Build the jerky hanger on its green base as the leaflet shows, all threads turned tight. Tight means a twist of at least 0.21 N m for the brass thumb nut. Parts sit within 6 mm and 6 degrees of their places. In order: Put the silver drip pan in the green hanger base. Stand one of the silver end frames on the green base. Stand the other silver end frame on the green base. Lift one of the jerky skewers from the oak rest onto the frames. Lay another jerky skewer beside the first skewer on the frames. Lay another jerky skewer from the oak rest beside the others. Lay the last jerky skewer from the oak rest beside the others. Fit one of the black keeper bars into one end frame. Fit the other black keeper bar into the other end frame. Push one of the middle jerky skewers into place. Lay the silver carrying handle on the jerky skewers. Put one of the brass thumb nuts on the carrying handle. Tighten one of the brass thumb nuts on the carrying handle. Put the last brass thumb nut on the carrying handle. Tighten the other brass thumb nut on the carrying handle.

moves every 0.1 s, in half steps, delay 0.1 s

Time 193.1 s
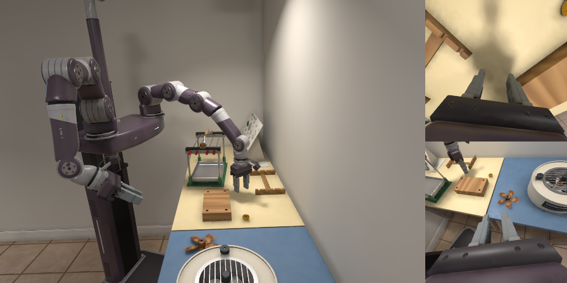C518 R433607436572564526535499406026e388505443 L525650521499600500418500442048e481547548

B509473500
B514460501
B517450501
B519445500
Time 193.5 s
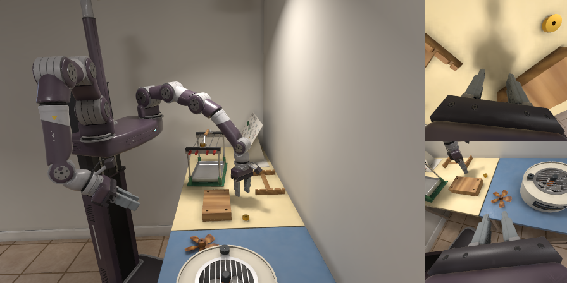C518 R433607426572564526535499406026e388505432 L525650511499600500418499442048e481547537

B519445500
B518448501
B515456501
B512466500
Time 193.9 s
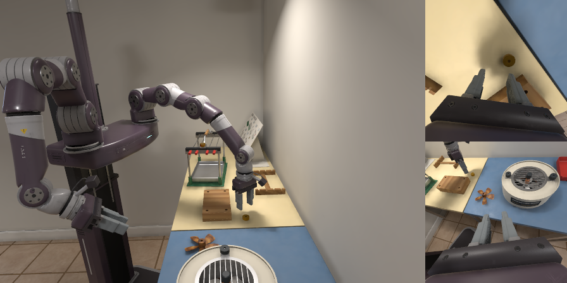C518 R433607397572564527535500406026e388505408 L525650483500600501418500442048e481547513

B507479500
hold
hold
hold
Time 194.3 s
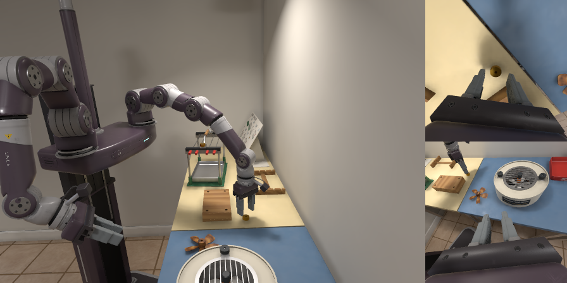C518 R433607389572564527535500406026e388505397 L525650475500600501418500442048e481546503

hold
hold
hold
hold
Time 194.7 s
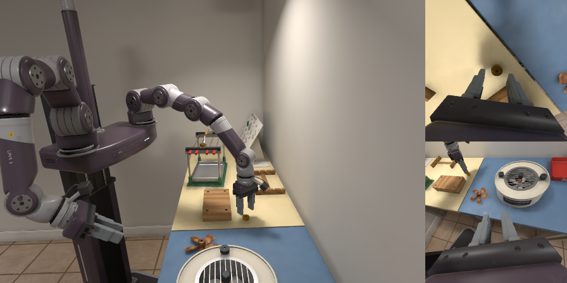C518 R433607390572564527535500406026e388505397 L525650475499600500418500442048e481547502

hold
hold
hold
L498510502
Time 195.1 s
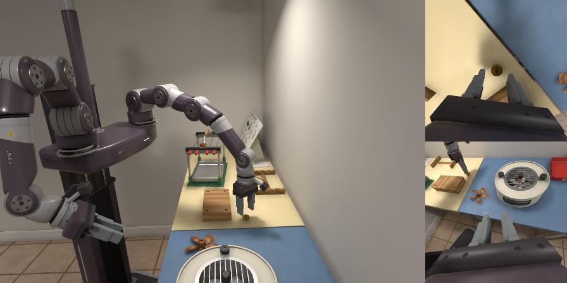C518 R433607390572564527535499406026e388505397 L525650476500600500418500442048e481547502

L498522502
L498530502
L498530502498502498500
L498522504
